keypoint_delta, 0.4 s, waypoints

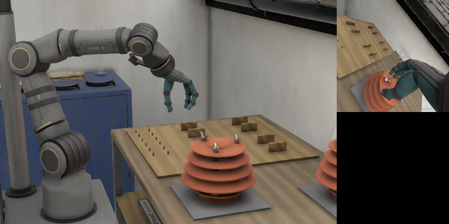R 23 376 1327, 1 100 1, 87 -1 49, 39, tips 13 13 104, 20 65 106, 5 65 105. Base. Camera 628, 0 28 96, 100 1 0

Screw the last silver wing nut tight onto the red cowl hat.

R499500500495499498502499504t500500500i500500500m500500500 B500500500
